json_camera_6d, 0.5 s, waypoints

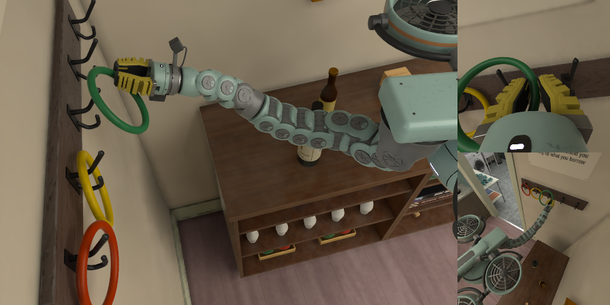R -228 -166 796, -91 -3 -41, -23 -79 57, 11. Camera 1262, -7 -58 -81
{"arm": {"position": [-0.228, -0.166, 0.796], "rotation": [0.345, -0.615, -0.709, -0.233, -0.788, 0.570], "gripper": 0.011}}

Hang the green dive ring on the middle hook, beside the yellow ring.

{"arm": {"position": [-0.264, -0.135, 0.825], "rotation": [0.435, -0.609, -0.664, -0.228, -0.787, 0.573], "gripper": 0.005}}
